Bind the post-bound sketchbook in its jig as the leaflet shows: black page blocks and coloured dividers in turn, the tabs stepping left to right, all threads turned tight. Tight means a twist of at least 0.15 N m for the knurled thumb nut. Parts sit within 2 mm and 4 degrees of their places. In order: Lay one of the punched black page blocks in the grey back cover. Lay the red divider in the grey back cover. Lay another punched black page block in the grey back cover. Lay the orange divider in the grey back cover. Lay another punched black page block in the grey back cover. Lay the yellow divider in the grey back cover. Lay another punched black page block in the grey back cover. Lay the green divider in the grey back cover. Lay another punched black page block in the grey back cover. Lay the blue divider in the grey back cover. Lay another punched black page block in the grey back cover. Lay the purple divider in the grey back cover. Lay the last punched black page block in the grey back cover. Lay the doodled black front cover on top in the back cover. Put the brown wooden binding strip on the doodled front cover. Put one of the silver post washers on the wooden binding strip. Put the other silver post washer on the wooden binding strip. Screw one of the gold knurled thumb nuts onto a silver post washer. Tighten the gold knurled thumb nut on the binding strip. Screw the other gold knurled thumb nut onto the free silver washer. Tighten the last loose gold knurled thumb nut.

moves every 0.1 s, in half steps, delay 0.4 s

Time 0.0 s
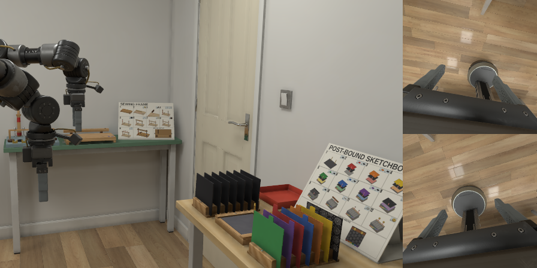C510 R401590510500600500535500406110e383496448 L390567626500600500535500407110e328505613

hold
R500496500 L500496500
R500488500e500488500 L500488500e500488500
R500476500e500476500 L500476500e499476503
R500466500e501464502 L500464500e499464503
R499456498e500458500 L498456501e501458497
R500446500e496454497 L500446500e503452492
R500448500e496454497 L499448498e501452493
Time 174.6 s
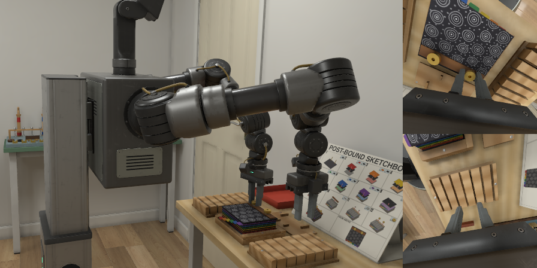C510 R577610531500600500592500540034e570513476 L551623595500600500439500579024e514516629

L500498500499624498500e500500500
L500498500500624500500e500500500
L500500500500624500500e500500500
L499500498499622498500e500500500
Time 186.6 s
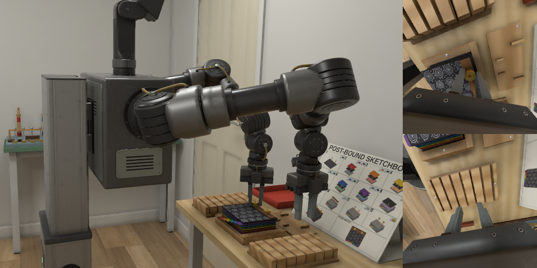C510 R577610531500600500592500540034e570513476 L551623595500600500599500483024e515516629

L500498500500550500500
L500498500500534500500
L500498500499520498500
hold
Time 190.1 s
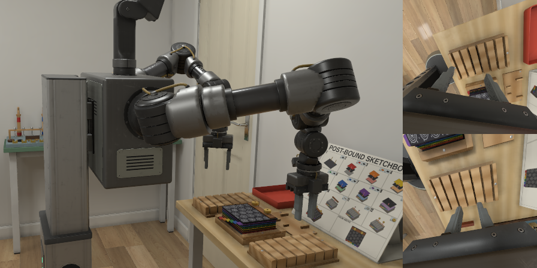C510 R577610531500600500592500540034e570513476 L519602634500600499599500488069e482500671

hold
hold
hold
hold
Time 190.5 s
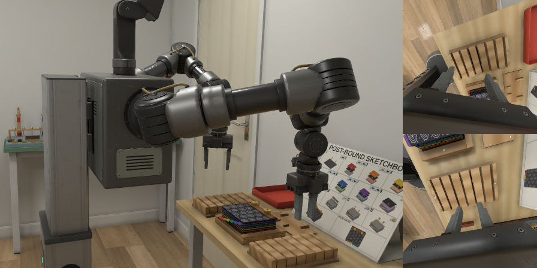C510 R577610531500600500592500540034e570513476 L519602634500600499599500488069e482500671

hold
hold
hold
hold
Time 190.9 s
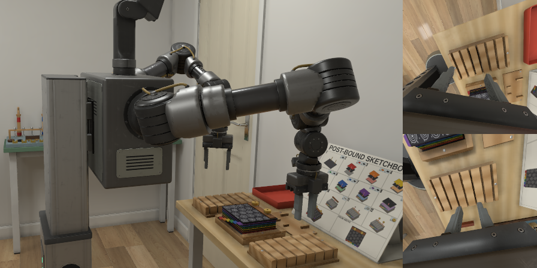C510 R577610531500600500592500540034e570513476 L519602634500600499599500488069e482500671

done
